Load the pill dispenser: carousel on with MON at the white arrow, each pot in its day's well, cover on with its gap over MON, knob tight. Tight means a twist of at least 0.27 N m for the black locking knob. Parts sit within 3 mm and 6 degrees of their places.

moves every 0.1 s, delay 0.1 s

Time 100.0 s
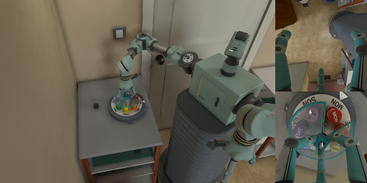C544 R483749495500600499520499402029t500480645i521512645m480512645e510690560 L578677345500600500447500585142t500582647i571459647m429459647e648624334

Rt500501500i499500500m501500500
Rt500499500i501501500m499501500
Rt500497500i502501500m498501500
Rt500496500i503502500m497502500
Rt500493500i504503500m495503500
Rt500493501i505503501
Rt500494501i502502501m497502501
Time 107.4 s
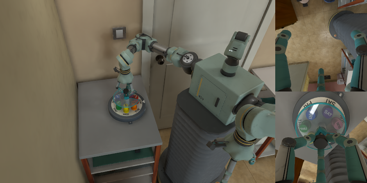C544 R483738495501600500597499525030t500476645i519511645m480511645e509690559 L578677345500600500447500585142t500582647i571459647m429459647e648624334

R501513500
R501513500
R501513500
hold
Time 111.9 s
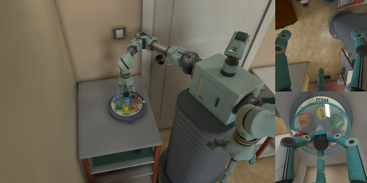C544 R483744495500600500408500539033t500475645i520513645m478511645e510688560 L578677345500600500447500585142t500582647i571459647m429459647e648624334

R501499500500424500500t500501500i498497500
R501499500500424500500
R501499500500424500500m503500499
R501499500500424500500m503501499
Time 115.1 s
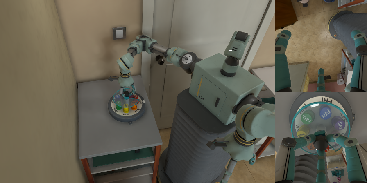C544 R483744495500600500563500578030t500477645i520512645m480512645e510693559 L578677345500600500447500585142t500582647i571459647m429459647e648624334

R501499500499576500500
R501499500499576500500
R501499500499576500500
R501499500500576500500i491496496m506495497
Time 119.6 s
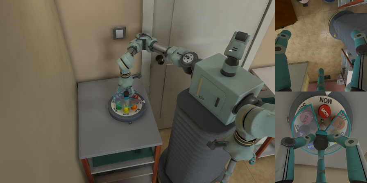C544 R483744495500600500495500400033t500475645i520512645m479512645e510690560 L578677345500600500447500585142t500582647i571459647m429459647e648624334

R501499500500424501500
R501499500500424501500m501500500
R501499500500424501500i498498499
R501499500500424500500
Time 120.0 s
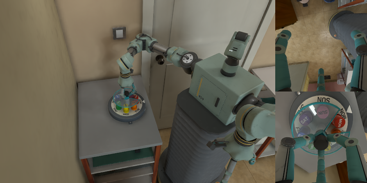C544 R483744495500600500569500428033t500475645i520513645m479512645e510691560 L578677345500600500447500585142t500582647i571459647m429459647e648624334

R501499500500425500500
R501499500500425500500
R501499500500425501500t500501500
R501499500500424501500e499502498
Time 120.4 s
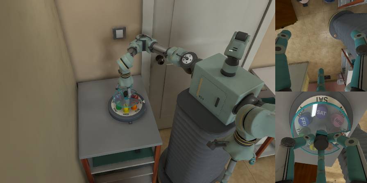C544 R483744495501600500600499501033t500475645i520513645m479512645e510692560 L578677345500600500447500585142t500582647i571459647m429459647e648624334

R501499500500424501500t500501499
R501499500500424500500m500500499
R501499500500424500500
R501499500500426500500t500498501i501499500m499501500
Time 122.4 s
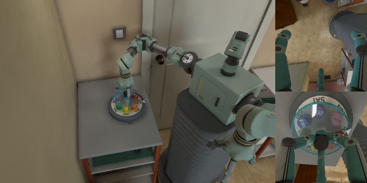C544 R483744495501600500596499471031t500476645i520512645m480511645e510691560 L578677345500600500447500585142t500582647i571459647m429459647e648624334

R501498500500576500500
R501498500500576500500
R501498500500577500500
R501498500500577500500
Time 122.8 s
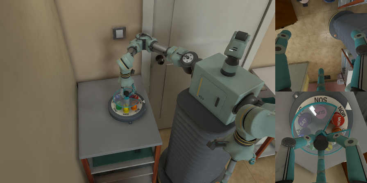C544 R483744495500600500544500410031t500476645i520512645m480511645e510690560 L578677345500600500447500585142t500582647i571459647m429459647e648624334

R501498500500576500500
R501498500499576500500
R501498500499576500500i491497497m507495497
R502498500500576500500
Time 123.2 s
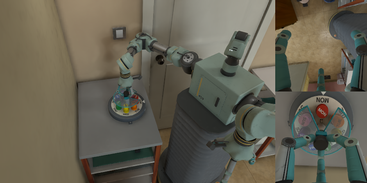C544 R483744495500600500464500407031t500476645i520512645m480511645e510689560 L578677345500600500447500585142t500582647i571459647m429459647e648624334

R502498500500576500500
R502498500500576500500
R502498500500576500500i492497497m508496497
R502498500500576500500
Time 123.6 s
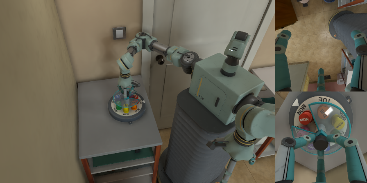C544 R483744495500600500407500463031t500476645i519512645m479511645e510688560 L578677345500600500447500585142t500582647i571459647m429459647e648624334

R502498500500576500500
R502498500500575500500t500504499i494497498m506496498
R501498500500568500500t500501499i498499499m502499499
R501498500500556500500t500499500i501500500m499500500
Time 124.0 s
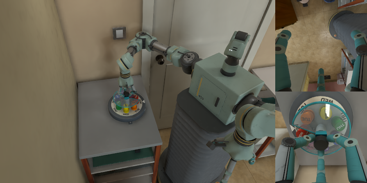C544 R483744495500600500410500543031t500476645i519513646m480511645e510688560 L578677345500600500447500585142t500582647i571459647m429459647e648624334

R501498500500537500500t500499500
R501498500500520501500
hold
R502499500
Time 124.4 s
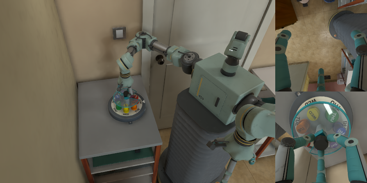C544 R483744495500600500441500581034t500475645i521513646m478512646e510687560 L578677345500600500447500585142t500582647i571459647m429459647e648624334

R502499500500501500500
hold
R501499500
R501499500500498500500i498500499
R501499500500486500500
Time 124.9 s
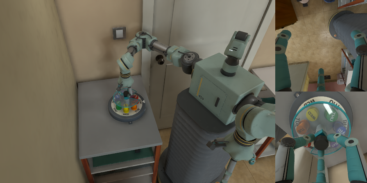C544 R483744495500600500443500582034t500475645i521513646m478512646e510687560 L578677345500600500447500585142t500582647i571459647m429459647e648624334

R501499500500471500500
R501499500500453500500m501499499
R501498500500439500500
R501498500500430500500
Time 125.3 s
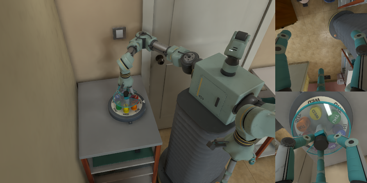C544 R483744495500600500425500566034t500475645i520514645m478511645e510688560 L578677345500600500447500585142t500582647i571459647m429459647e648624334

R501498500500426500500
R501498500500424500500t500501500
R502499500500424500500
R501499500500424500500
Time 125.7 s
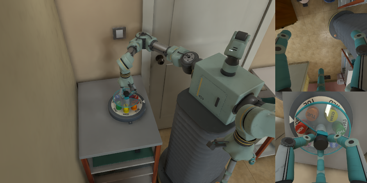C544 R483744495500600500400500495034t500475645i520514645m478511645e510688560 L578677345500600500447500585142t500582647i571459647m429459647e648624334

R502499500500424500500i500498500m502500500
R501499500500424500500
R501499500500424500500
R501499500500424500500m502500500
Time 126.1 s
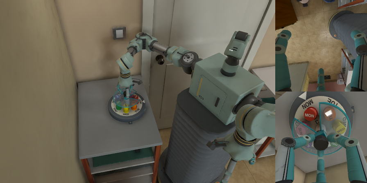C544 R483744495500600500436500423033t500475646i520514645m478511645e510689560 L578677345500600500447500585142t500582647i571459647m429459647e648624334

R501499500500424500500t500501499
R501499500500423501500
R501499500500423501500m501501499
R501499500500423501500
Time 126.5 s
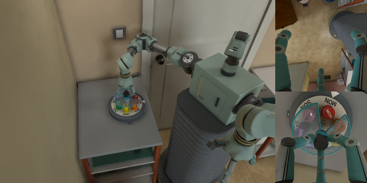C544 R483744495500600500512500401033t500475645i520513645m479511645e510690560 L578677345500600500447500585142t500582647i571459647m429459647e648624334

R501499500500424500500t500502500
R501499500500424500500
R501499500500424500500m501500500
R501499500500424500500i499499499
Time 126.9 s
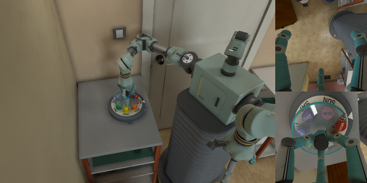C544 R483744495500600500581500442033t500475645i521513646m479512645e510691560 L578677345500600500447500585142t500582647i571459647m429459647e648624334

R501499500500424501500
R501499500500424501500i498498499
R502499500500424501500
R501499500500424500500i498498500
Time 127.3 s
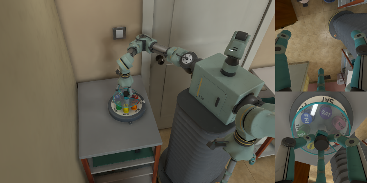C544 R483744495500600500598500520033t500476645i521513645m479512645e510692560 L578677345500600500447500585142t500582647i571459647m429459647e648624334

R501499500500424500500e498504497
R501499500501424500500m500499501
R501499500500425500500t500499500i500498500m499501501
R501499500500433500500t500502500i497496499m504498499
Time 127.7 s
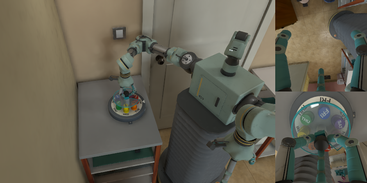C544 R483744495500600500552500585033t500476645i520513646m478512645e510694559 L578677345500600500447500585142t500582647i571459647m429459647e648624334

R501499500500446500500t500505499i493494497m508496497
R501499500500476501500t500507498i491494496m509495496
R502499500500508500500
R501499500500539500500
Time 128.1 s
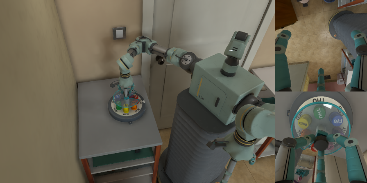C544 R483744495500600500493500600031t500477646i520512645m480512645e510695559 L578677345500600500447500585142t500582647i571459647m429459647e648624334

R501498500500558500500
R501499500500569500500
R501499500500573500500m507495497
R501498500500575500500
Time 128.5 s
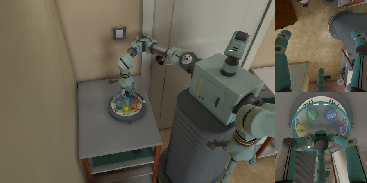C544 R483744495501600500541500591030t500477645i520512645m480512645e510694559 L578677345500600500447500585142t500582647i571459647m429459647e648624334

R501498500500575500500
R501498500500575500500
R501499500500576501500
R501498500500576501500
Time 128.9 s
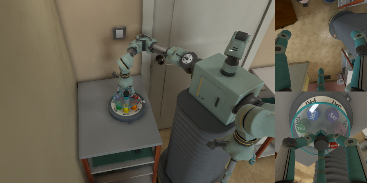C544 R483744495501600500594499533030t500477645i520512645m480512645e510692560 L578677345500600500447500585142t500582647i571459647m429459647e648624334

R501498500500576500500
R501498500500575500500
R501498500500575500500
R501498500500575500500i491496497
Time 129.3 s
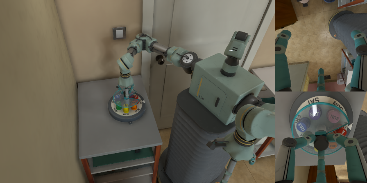C544 R483744495500600500589500454030t500477645i520512645m480512645e510691560 L578677345500600500447500585142t500582647i571459647m429459647e648624334

R501498500500576500500
R501498500500576500500
R501498500500576500500
R501498500500575501500
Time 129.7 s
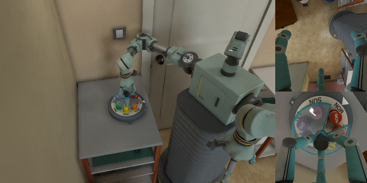C544 R483744495500600500527500404031t500477646i520512646m480512645e510690560 L578677345500600500447500585142t500582647i571459647m429459647e648624334

R501498500500575501500
R501498500500575501500
R501498500499576500500
R501498500499576500500
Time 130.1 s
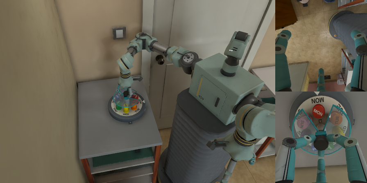C544 R483744495500600500449500414031t500477646i520512646m480512645e510689560 L578677345500600500447500585142t500582647i571459647m429459647e648624334

R501498500499576500500
R501498500500576500500
R501498500500576500500
R501498500500576500500
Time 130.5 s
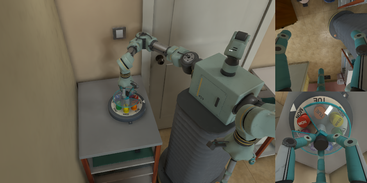C544 R483744495500600500402500479031t500477646i520512646m480512645e510688560 L578677345500600500447500585142t500582647i571459647m429459647e648624334

R501498500500574500500t500505498i493497497m505497498
R501498500500566500500t500502499i498499499m502499499
R501498500500555500500t500499500i501500500m499500500
R502498500500537500500t500498500i502501500m499501500
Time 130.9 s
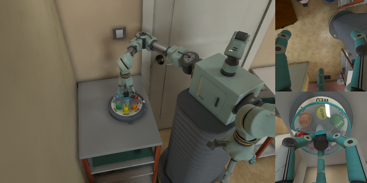C544 R483744495500600500417500555031t500476646i520512646m479512646e510688560 L578677345500600500447500585142t500582647i571459647m429459647e648624334

hold
hold
hold
R501499500
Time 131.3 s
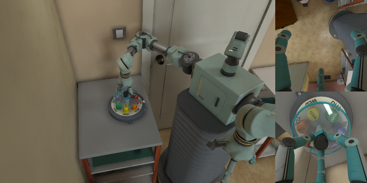C544 R483744495500600500438500579035t500474646i522513646m478513646e510688560 L578677345500600500447500585142t500582647i571459647m429459647e648624334

hold
R501499500500498500500
R501499500500486500500
R501499500500472500500
R501499500500453501500
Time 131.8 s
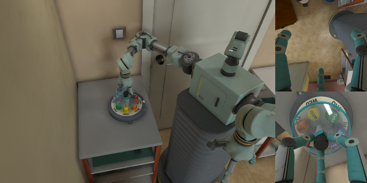C544 R483744495500600500434500575035t500474646i522513646m478513646e510688560 L578677345500600500447500585142t500582647i571459647m429459647e648624334

R501498500500440501500
R501498500500431501500
R501499500500427500500
R501499500500425500500i501500500
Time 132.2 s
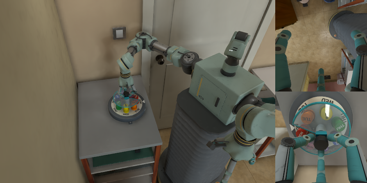C544 R483744495500600500402500521035t500474646i522513646m478513646e510688560 L578677345500600500447500585142t500582647i571459647m429459647e648624334

R501499500500424500500t500499500m499500500
R501498500500424500500m499500500
R501499500501424500500i501501501
R501499500501425500500t500499501m499501501
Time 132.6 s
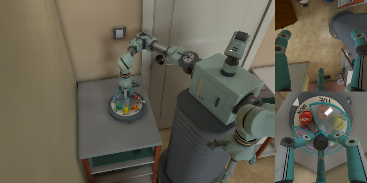C544 R483744495500600500418500443037t500473646i522513646m477513646e510689560 L578677345500600500447500585142t500582647i571459647m429459647e648624334

R501499500500425500500i501501501
R501499500500425500500i501500500
R502499500500424500500
R502499501500424501500
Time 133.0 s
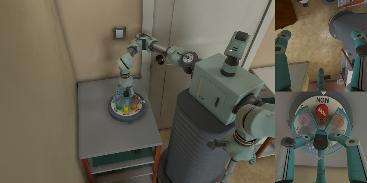C544 R483744495500600500485500401039t500472647i524514647m476514647e510690560 L578677345500600500447500585142t500582647i571459647m429459647e648624334

R502498500500424500500
R501498501500425500500
R501498500500425500500
R501499500500425500500
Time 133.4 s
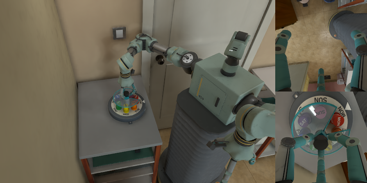C544 R483744495500600500562500421039t500472647i524514647m476514647e510691560 L578677345500600500447500585142t500582647i571459647m429459647e648624334

R501499500500424501500
R501499500500424501500e499501499
R501499500500424501500
R501498500500425500500
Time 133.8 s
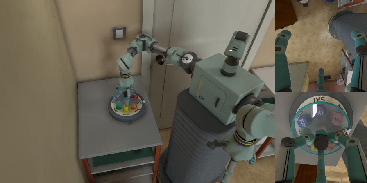C544 R483744495500600500600500491039t500472647i524514647m476514647e510692560 L578677345500600500447500585142t500582647i571459647m429459647e648624334

R501499501500425500500
R501499501500425500500
R501499501500425500500
R501498500500425500500
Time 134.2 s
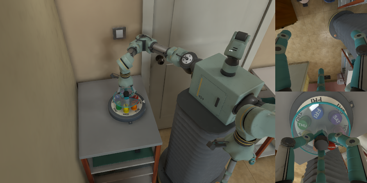C544 R483744495500600500575500566039t500472647i524514647m476514647e510692560 L578677345500600500447500585142t500582647i571459647m429459647e648624334

R501498500500426500500t500504500i497498500m504498500
R501499500500433501500t500505500i496498500
R501499500500446501500t500505500i496498500m505497500
R501499500500474501500i496498500m501500500
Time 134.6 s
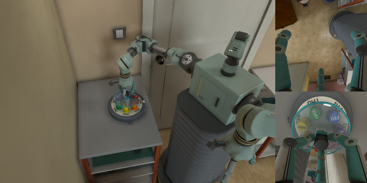C544 R483744495500600500507500600033t500476647i522513647m478512647e510694559 L578677345500600500447500585142t500582647i571459647m429459647e648624334

R501499500500503500500t500506498i493496497m508496497
R501499500500531500500t500512495i486491493m516491492
R501499500500548500500t500514493i483490490m519489490
R501499500500557500500t500511495i486492493m514491493
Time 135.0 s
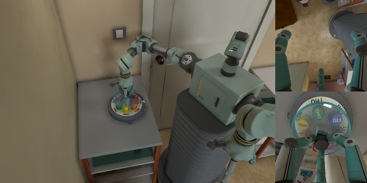C544 R483744495500600500509500600030t500478646i520511646m480512646e510694559 L578677345500600500447500585142t500582647i571459647m429459647e648624334

R501498500500559500500
R501498500500554500500t500510496i486493494
R502498500500546500500
R502498500500531500500
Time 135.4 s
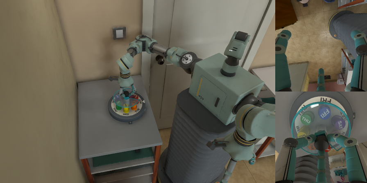C544 R483744495500600500564500577030t500478646i521511646m480512646e510693559 L578677345500600500447500585142t500582647i571459647m429459647e648624334

hold
hold
hold
hold
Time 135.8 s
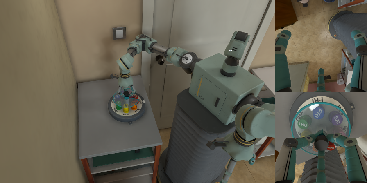C544 R483744495500600500579500562030t500478646i521511646m480512646e510692559 L578677345500600500447500585142t500582647i571459647m429459647e648624334

hold
R501498500500513500500
R501498500500527500500
R501498500500546500500
R502498500500558500500i485494493m513490493
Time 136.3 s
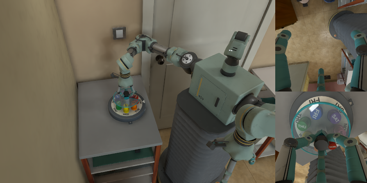C544 R483744495501600500587499549030t500478646i521511646m480512646e510692559 L578677345500600500447500585142t500582647i571459647m429459647e648624334

R502498500500566500500
R502498500500570500500
R502498500500572500500t500511495i484493493m514490493
R502498500500572500500t500513494i483492492m516489492
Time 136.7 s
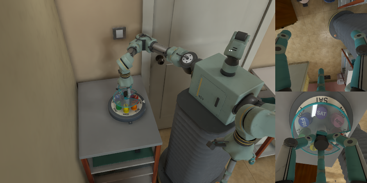C544 R483744495501600500598499481030t500478646i520511646m480511646e510691560 L578677345500600500447500585142t500582647i571459647m429459647e648624334

R501498499500572500500t500515493i481491490m518488490
R501498499500572500500t500516493i480491490m519488490
R501498499500572500500
R501498499500572500500
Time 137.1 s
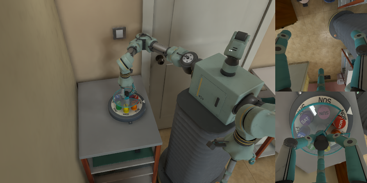C544 R483744495500600500556500417029t500478646i520511646m480511646e510690560 L578677345500600500447500585142t500582647i571459647m429459647e648624334

R501498499500572500500
R501498499500572500500
R501498499500572500500
R501498500500572500500
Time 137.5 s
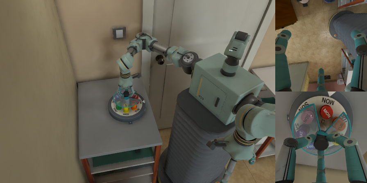C544 R483744495500600500482500402029t500478646i520511646m480511646e510689560 L578677345500600500447500585142t500582647i571459647m429459647e648624334

R501498500500572500500
R501497500500572501500
R501498500500572501500
R501498500500572501500
